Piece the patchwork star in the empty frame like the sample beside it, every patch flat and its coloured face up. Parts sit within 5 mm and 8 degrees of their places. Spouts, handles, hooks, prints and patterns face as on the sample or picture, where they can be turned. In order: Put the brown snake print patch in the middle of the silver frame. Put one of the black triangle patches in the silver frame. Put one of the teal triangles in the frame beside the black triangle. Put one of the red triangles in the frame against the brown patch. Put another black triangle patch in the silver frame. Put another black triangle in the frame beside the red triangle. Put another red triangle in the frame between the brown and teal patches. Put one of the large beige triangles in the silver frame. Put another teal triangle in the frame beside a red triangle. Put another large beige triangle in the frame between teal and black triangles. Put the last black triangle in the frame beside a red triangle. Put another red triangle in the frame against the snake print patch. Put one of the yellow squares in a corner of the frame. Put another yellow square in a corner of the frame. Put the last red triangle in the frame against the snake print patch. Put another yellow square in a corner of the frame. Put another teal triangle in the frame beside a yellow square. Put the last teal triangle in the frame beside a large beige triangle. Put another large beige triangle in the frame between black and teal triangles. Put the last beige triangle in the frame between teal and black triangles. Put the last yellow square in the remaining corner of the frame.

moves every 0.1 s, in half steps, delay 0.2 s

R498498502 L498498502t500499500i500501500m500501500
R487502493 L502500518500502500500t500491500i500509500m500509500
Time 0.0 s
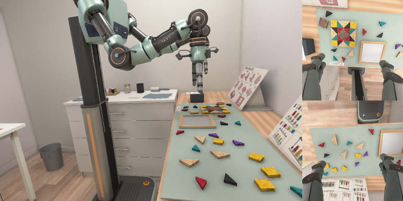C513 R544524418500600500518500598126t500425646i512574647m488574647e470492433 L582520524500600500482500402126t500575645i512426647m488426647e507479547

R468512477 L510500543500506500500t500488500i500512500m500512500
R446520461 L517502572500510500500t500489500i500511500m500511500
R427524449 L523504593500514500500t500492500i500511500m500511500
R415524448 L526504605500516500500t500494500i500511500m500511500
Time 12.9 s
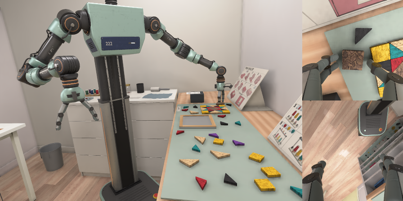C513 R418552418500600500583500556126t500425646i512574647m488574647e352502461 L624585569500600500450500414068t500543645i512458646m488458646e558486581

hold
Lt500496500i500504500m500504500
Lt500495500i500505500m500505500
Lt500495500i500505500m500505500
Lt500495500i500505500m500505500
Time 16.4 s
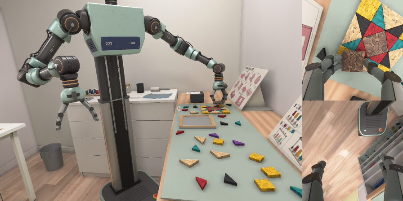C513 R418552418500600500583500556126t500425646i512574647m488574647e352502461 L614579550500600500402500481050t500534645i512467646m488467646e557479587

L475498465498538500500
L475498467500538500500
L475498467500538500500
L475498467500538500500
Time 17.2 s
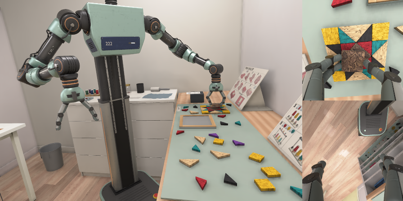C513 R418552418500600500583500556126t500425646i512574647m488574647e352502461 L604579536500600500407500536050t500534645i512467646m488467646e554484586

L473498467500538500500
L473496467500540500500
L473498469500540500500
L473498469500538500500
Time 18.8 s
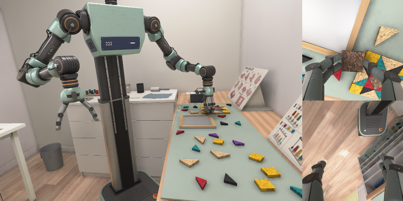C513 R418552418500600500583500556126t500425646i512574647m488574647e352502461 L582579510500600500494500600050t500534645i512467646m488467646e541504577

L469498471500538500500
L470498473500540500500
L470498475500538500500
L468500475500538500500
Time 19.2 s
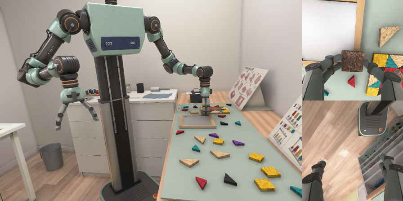C513 R418552418500600500583500556126t500425646i512574647m488574647e352502461 L576579504500600500522500598050t500534645i512467646m488467646e535509572

L468500473500538500500
L470498473500538500500
L468498473500538500500
L466498475500540500500
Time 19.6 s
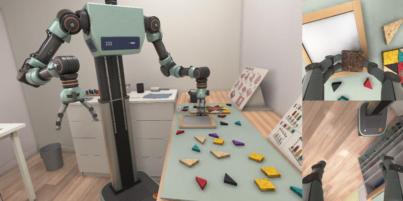C513 R418552418500600500583500556126t500425646i512574647m488574647e352502461 L569579498500600500548500588050t500534645i512467646m488467646e529514567

L468500475500538500500
L468502475500538500500
L472504479500534500500
L476504482500530500500
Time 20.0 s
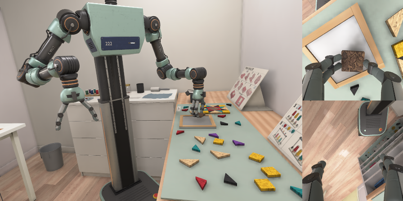C513 R418552418500600500583500556126t500425646i512574647m488574647e352502461 L564579493500600500568500573050t500534645i512467646m488467646e522518561

L483502488500520500500
L490502495
L496500500498502500500
L498500502
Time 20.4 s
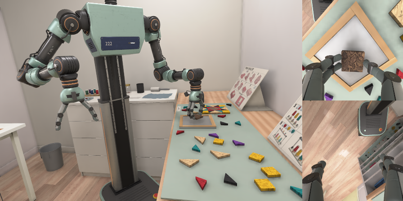C513 R418552418500600500583500556126t500425646i512574647m488574647e352502461 L559580489500600500582500557050t500534645i512467646m488467646e516521556

L500500502
L500500502500500500500
hold
hold
hold
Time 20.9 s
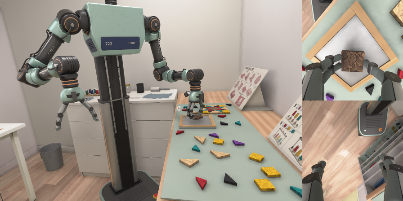C513 R418552418500600500583500556126t500425646i512574647m488574647e352502461 L558580488500600500583500556050t500534645i512467646m488467646e516521556

hold
hold
L500500504
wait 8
L500500502
L500502502
L500506502
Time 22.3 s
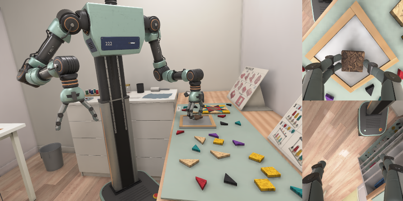C513 R418552418500600500583500556126t500425646i512574647m488574647e352502461 L558581489500600500583500556050t500534645i512467646m488467646e516521556

L500510500
L500512500500502500500
L498512502
L498510504
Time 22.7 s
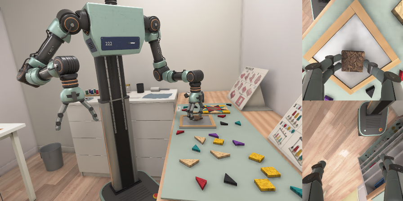C513 R418552418500600500583500556126t500425646i512574647m488574647e352502461 L558583489500600500583500556050t500534645i512467646m488467646e516521556

Lt500493499i500506499m500505499
Lt500498500i500502500m500502500
L500496500t500501500i500499500m500499500
Lt500502500i500498500m500498500
Lt500503500i500496500m500496500
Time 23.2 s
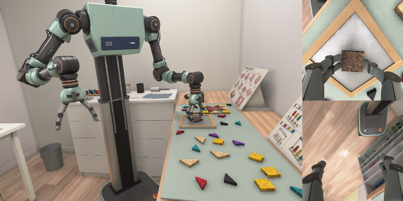C513 R418552418500600500583500556126t500425646i512574647m488574647e352502461 L558584489500600500583500556051t500534645i512467647m488466646e515521555

L500498502t500504500i500496500m500496500
hold
L500496504
L500480502
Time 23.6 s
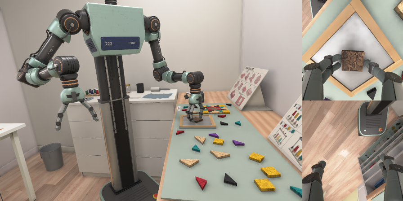C513 R418552418500600500583500556126t500425646i512574647m488574647e352502461 L558584489500600500583500556058t500538646i512463647m488463647e515521555

L500466502
L500472502
hold
hold
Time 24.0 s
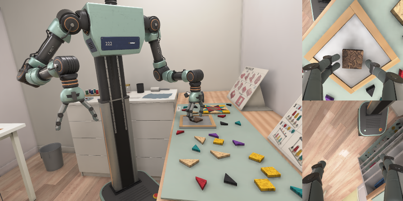C513 R418552418500600500583500556126t500425646i512574647m488574647e352502461 L558582489500600500583500556061t500539645i512462647m488462647e516521556

hold
Lt500502501i500498501m500498501
Lt500511502i500489502m500489502
Lt500523503i500481502m500482502
Lt500527501i500472500m500472500
Lt500522498i500475498m500474498
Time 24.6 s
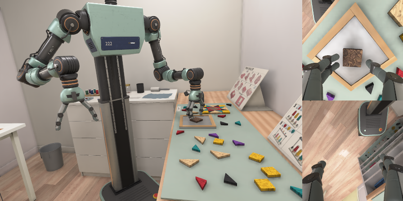C513 R418552418500600500583500556126t500425646i512574647m488574647e352502461 L558579489500600500583500556068t500543647i512458648m488458648e516521556

Lt500513497
Lt500508497m500493498
hold
Lt500502500
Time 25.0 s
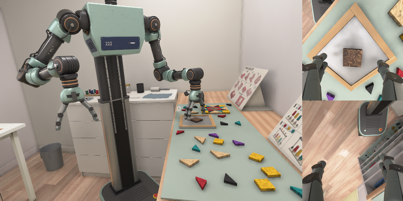C513 R418552418500600500583500556126t500425646i512574647m488574647e352502461 L558579489500600500583500556126t500572647i512429647m488428647e516521556

L500490502500502500500t500491500i500508500m500508500
L500476502500506500500t500487500i500511500m500512500
L500460502500510500500i500511500m500511500
L500446502500514500500t500492499i500510499m500511499
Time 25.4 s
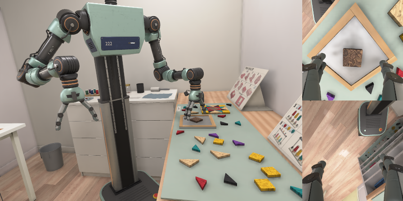C513 R418552418500600500583500556126t500425646i512574647m488574647e352502461 L558579489500600500583500555126t500573646i512429647m488428647e516521556

L500446502500516500500t500493500i500510500m500511500
L500454502500514500500t500493500i500510500m500511500
L500470502t500494500i500511500m500512500
L500486502t500493500i500511498m500512496
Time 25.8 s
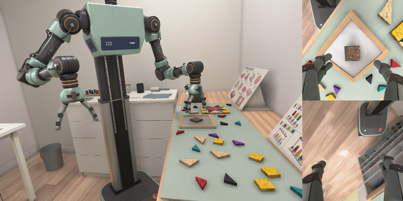C513 R418552418500600500583500556126t500425646i512574647m488574647e352502461 L558569489500600500588500547098t500559645i512444647m488444647e519520557

L498496502500502502500t500492500i500511493m500512491
Lt500492500i500512487m500513485
L500498502500500500500t500491496i500512486m500511488
Lt500491493i500510491m500510493
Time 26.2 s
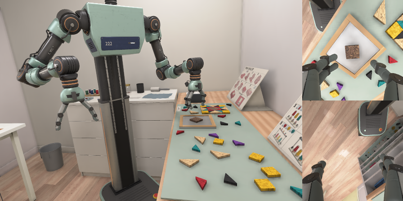C513 R418552418500600500583500556126t500425646i512574647m488574647e352502461 L558565489500600500590500544075t500551646i512458644m488460643e521519558

Lt500491490i500510496m500509498
R500504502 L498504502t500488488i500508499m500506500
R500516502e500518500 L498518502t500490491m500504500e498518500
R500534502e498534500 L500534502t500492495e500536500
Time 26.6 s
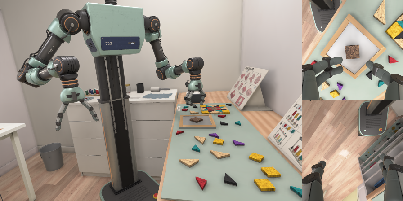C513 R418552418500600500583500556126t500425646i512574647m488574647e352502461 L558565489500600500590500544049t500539639i512472631m488474631e521519558

R498544502e500546500 L500544502t500495498e500546500
R500546502e502546504 L500546502t500495500e500544500
R500542502e500544500 L500542502t500496500e500544500
R500526502e495530491 L500526502e504536500
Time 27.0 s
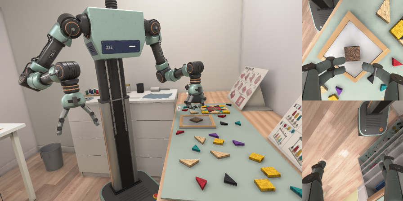C513 R418559418500600500583500556126t500425646i512574647m488574647e352509461 L558572489500600500590500544033t500528630i512478631m488477631e521525557

hold
hold
hold
hold
